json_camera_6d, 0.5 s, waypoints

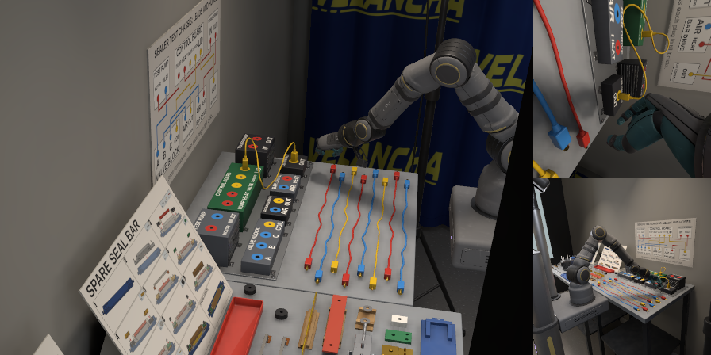R 172 -67 2171, 7 32 94, -99 -12 12, 12, tips 13 22 105, 13 57 106, 5 36 62. Base. Camera 969, 3 -90 -44
{"arm": {"position": [0.172, -0.067, 2.171], "rotation": [-0.154, 0.939, -0.307, -0.985, -0.124, 0.116], "gripper": 0.012, "thumb": [0.013, 0.022, 0.105], "index": [0.013, 0.057, 0.106], "middle": [0.005, 0.036, 0.062]}, "base": [0.000, 0.000, 0.000]}

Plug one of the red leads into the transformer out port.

{"arm": {"position": [0.187, -0.052, 2.192], "rotation": [-0.157, 0.938, -0.310, -0.983, -0.119, 0.137], "gripper": 0.011, "thumb": [0.013, 0.022, 0.105], "index": [0.013, 0.056, 0.106], "middle": [0.005, 0.037, 0.062]}, "base": [0.000, 0.000, 0.000]}
